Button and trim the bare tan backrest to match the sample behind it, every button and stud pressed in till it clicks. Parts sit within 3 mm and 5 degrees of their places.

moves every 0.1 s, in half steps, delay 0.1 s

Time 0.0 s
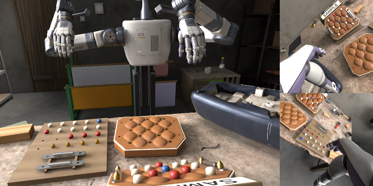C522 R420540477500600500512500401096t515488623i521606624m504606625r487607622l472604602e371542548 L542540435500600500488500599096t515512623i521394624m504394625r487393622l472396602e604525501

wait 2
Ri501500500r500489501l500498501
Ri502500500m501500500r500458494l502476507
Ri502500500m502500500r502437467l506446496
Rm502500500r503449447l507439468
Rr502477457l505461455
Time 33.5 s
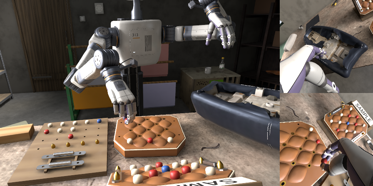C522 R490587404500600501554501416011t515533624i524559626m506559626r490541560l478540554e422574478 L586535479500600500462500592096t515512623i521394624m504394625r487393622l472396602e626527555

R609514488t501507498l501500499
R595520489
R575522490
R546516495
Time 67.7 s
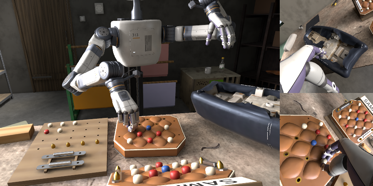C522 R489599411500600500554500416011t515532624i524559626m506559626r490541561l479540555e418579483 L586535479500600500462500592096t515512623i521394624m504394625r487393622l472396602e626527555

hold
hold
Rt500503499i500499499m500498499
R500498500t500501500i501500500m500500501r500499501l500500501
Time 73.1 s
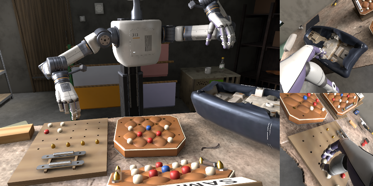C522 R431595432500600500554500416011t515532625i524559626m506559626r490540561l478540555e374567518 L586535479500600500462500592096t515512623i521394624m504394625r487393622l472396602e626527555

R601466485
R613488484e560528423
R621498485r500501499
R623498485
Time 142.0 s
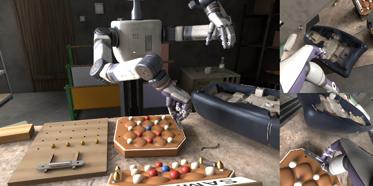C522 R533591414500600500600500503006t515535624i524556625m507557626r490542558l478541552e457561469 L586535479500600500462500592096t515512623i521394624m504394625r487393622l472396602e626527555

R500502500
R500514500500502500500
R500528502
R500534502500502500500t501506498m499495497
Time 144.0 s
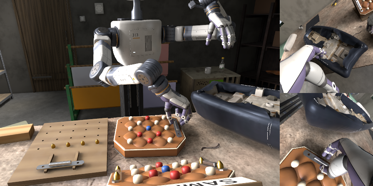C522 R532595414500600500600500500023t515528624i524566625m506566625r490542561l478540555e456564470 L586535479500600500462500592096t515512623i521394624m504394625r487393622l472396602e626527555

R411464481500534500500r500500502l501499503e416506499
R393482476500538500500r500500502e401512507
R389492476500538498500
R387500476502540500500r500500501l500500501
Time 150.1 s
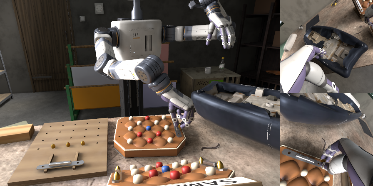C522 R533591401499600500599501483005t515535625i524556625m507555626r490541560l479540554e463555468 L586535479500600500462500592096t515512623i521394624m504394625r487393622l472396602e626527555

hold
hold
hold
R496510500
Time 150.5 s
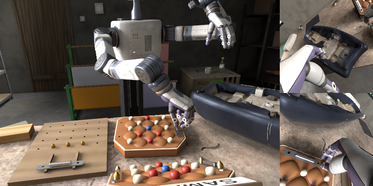C522 R533591401500600500599500483005t515535625i524556625m507555626r490541560l479540554e463555468 L586535479500600500462500592096t515512623i521394624m504394625r487393622l472396602e626527555

R492520500
R494526500
R498522500
R500516500
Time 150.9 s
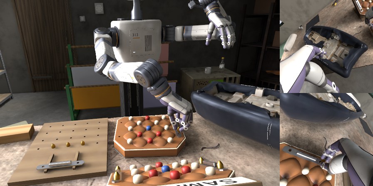C522 R532595401500600500599500483005t515535625i524556625m507555626r490541560l479540554e463556468 L586535479500600500462500592096t515512623i521394624m504394625r487393622l472396602e626527555

R500508500
R502504500
R504504500
R504504500
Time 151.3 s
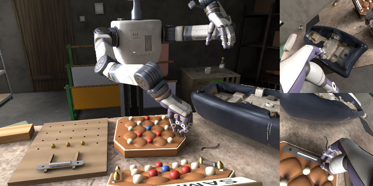C522 R532596401500600500599500483005t515535625i524556625m507555626r490541560l479540554e463557469 L586535479500600500462500592096t515512623i521394624m504394625r487393622l472396602e626527555

R502506500
R502508500
R502510500t501507498i500498500m499496498r500501499l500501499
hold
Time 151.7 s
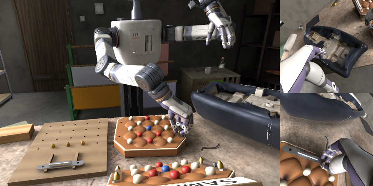C522 R533598401500600500599500483005t515535625i524556625m507555626r490541560l479540554e463557469 L586535479500600500462500592096t515512623i521394624m504394625r487393622l472396602e626527555

R500504500
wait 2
Rt500503499i499498499m500499499
R500502500t499500500i500501500m500500501
R500500500t500498500i500502500m500502500
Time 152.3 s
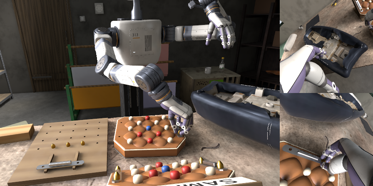C522 R533598401500600500599500483004t516536625i524556626m506554625r490542559l478541553e464558469 L586535479500600500462500592096t515512623i521394624m504394625r487393622l472396602e626527555

R500496500t500496500i500504500m500504500
R500490500t500491500i501511500m500511500r500500502l500499501
R498478500t500493500i500509500m500510500r500500503l501498503
R486462499500502500500t500496500i499505500r500501503
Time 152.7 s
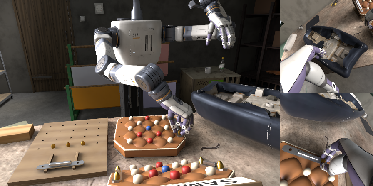C522 R533597401500600500599500483014t515531625i525561626m506560625r490542559l478541554e463557469 L586535479500600500462500592096t515512623i521394624m504394625r487393622l472396602e626527555

R470450496500508500500m500502500r500500502l501498503
R436454495500516498500r500500502l500500502e428512492
R408468495500524498500l500500502
R388486494500528500500r500500502
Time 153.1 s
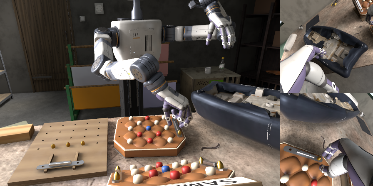C522 R527589401500600500598500478024t515527625i524566626m506566625r490542563l479539557e457557467 L586535479500600500462500592096t515512623i521394624m504394625r487393622l472396602e626527555

R388494494500530500500l500500502
R388500494500530500500r500499501
R388500494502528500500
R386500494502528500500r500499501
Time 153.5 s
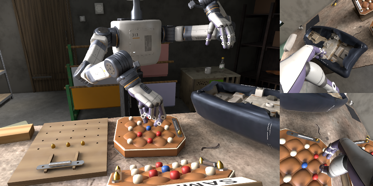C522 R505587400500600499591499459024t515527625i524566626m506566625r490542565l479539559e436564469 L586535479500600500462500592096t515512623i521394624m504394625r487393622l472396602e626527555

R386500494500528500500
R388500494500530500500
R386500494500530500500
R388504494502530500500
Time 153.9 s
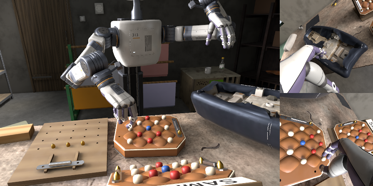C522 R483587398500600500581499442024t515527625i524566626m506566625r490541566l479539560e420567474 L586535479500600500462500592096t515512623i521394624m504394625r487393622l472396602e626527555

R388508494502528502500e428494532
R392514494500528502500
R394518494500530500500
R416522495500530500500
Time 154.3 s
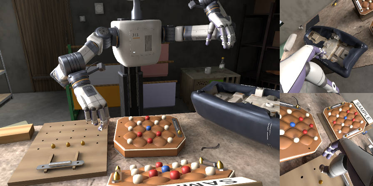C522 R461588397500600500568500427024t515527625i524566626m506566625r490541566l479539560e405566481 L586535479500600500462500592096t515512623i521394624m504394625r487393622l472396602e626527555

R438520495500526500500
R470514498500516500500
R488504499500508500500
R500500500
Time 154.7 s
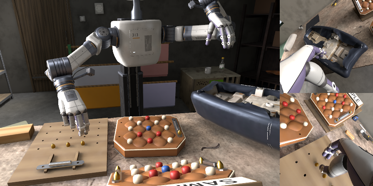C522 R447592396500600500555500416024t515527625i524566626m506566625r490541566l479539560e398567486 L586535479500600500462500592096t515512623i521394624m504394625r487393622l472396602e626527555

hold
hold
R500524500
R498548502
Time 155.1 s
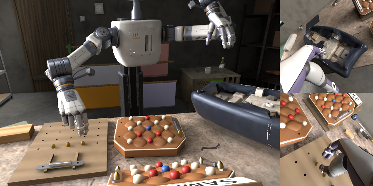C522 R447592396500600500554500416024t515527625i524566626m506566625r490541566l479539560e398567486 L586535479500600500462500592096t515512623i521394624m504394625r487393622l472396602e626527555

R498558502
R498548500
R500534500
R500524500
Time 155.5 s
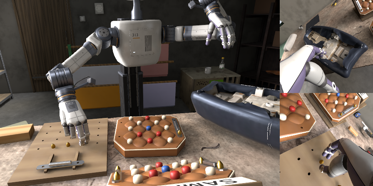C522 R447602396500600500554500416024t515527625i524566626m506566625r490541566l479539560e398570488 L586535479500600500462500592096t515512623i521394624m504394625r487393622l472396602e626527555

R500512500
hold
Rt499501500
hold
Rt500501499
Rt500507500i500493500m500495500
Rt500506500
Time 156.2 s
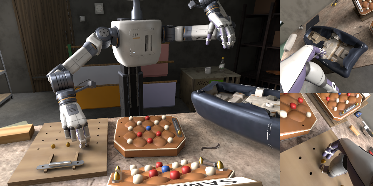C522 R447604397500600500554500416023t515528625i524566626m506566625r490541566l479539560e398571489 L586535479500600500462500592096t515512623i521394624m504394625r487393622l472396602e626527555

Ri500493499m500495500
Rt500506500i500492500m500495500
Rt500507500i500494500m500495500
Ri500494500m500495500
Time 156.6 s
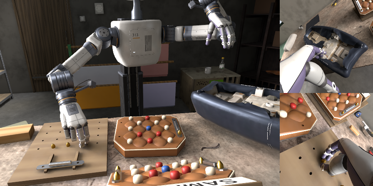C522 R447604397500600500554500416011t515533625i524558626m506560626r490541566l479539560e398571489 L586535479500600500462500592096t515512623i521394624m504394625r487393622l472396602e626527555

Rt500503499i500497499m500495500
Rm500495500
Rt500509498i499496499m500499499
Rt501513497i499494498m500499498r500500498l500500498
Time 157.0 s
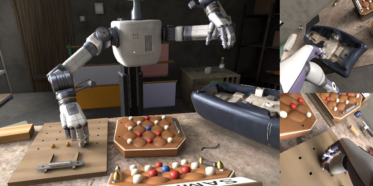C522 R447604397500600500554500416006t515534625i525555626m506554626r490541566l479539560e398571489 L586535479500600500462500592096t515512623i521394624m504394625r487393622l472396602e626527555

R500500500r500500497l501500497
R500490500i498494498m500497498
R502474498500498500500t501509497m500496498r500500497l501500497
R504452498
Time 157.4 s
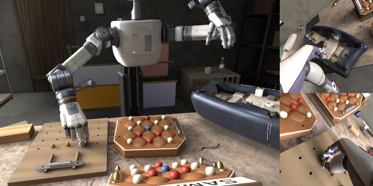C522 R447603397500600500554500416003t515537625i525554626m506557625r490541563l479539557e398571489 L586535479500600500462500592096t515512623i521394624m504394625r487393622l472396602e626527555

R518436505500492500500r500500497
R539424514500482500500r499501498l500501498
R567434524500476500500
R588460531500474500500
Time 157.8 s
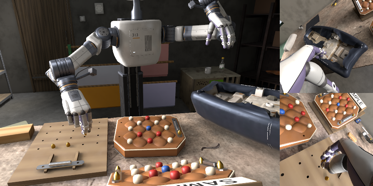C522 R452590398500600500561500420003t514537625i524554626m506556625r490541560l479540554e399567486 L586535479500600500462500592096t515512623i521394624m504394625r487393622l472396602e626527555

R604486536500474500500
R608498536500472500500
R606498536500474500500
R606500538502474500500
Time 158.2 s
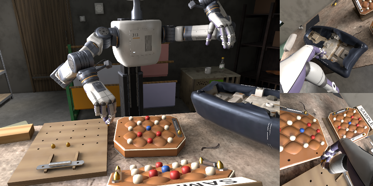C522 R472587405500600500574500433003t514537625i524554626m506556625r490541560l479540554e406568481 L586535479500600500462500592096t515512623i521394624m504394625r487393622l472396602e626527555

R608500538500474500500
R608500536500472500500
R608500536500474498500
R608500536500474498500t502509498r500501499l500501499
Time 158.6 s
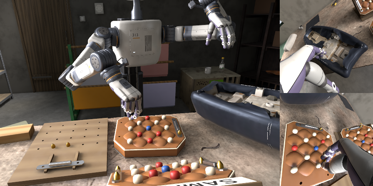C522 R493587412500600500585500447003t514537625i524554626m506556625r490541560l479540554e417570477 L586535479500600500462500592096t515512623i521394624m504394625r487393622l472396602e626527555

R606502538500474500500
R606502538500474500500
R604506536500474500500
R602512536500474498500
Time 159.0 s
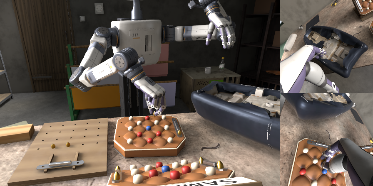C522 R515587420500600500593500463003t515537625i524554626m506556625r490542559l478541553e431571474 L586535479500600500462500592096t515512623i521394624m504394625r487393622l472396602e626527555

R590516531500474500500
R571518524500474500500
R545512514500480500500
R520506507500488498500
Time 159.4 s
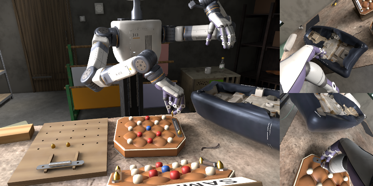C522 R531590425499600500598501480003t515537625i524554626m506556625r490542559l478541553e445571472 L586535479500600500462500592096t515512623i521394624m504394625r487393622l472396602e626527555

hold
hold
hold
R498512502
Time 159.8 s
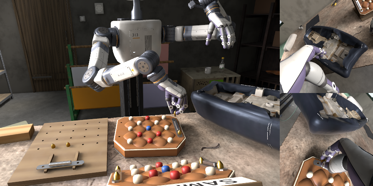C522 R533591426500600500599500484003t515537625i524554626m506556625r490542559l478541553e447571472 L586535479500600500462500592096t515512623i521394624m504394625r487393622l472396602e626527555

R496522504
R496526504
R498520500
R500516500
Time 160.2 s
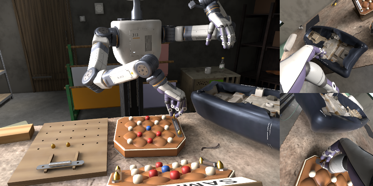C522 R532594427500600500599500484003t515537625i524554626m506556625r490542559l478541553e446573473 L586535479500600500462500592096t515512623i521394624m504394625r487393622l472396602e626527555

R500516500
R500514500t503509498
R500514500
R500508500
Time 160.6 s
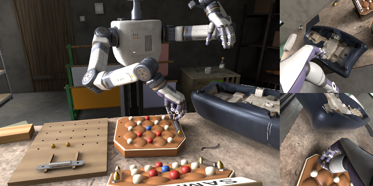C522 R532597426500600500599500484003t515537626i524555626m506556625r490542559l478541553e445574474 L586535479500600500462500592096t515512623i521394624m504394625r487393622l472396602e626527555

R500504500
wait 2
Rt501505499i499497499m500499500
R500502500t500501500i500501500m500500501
R500500500t500498500i500502500m500502500
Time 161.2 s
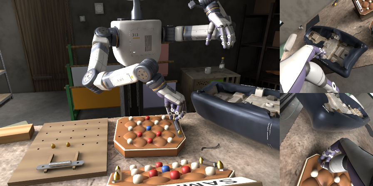C522 R532598426501600500599499484004t515536626i524555626m506556625r490542559l478541553e445574474 L586535479500600500462500592096t515512623i521394624m504394625r487393622l472396602e626527555

R500496500t500496500i500504500m500504500
R500490500t500490499i501511499m500511499r500500502l500500501
R498478500i499512499m500514500r500499504l501498503
R488462493500502500500t500495499i499507499m500506500r500499504
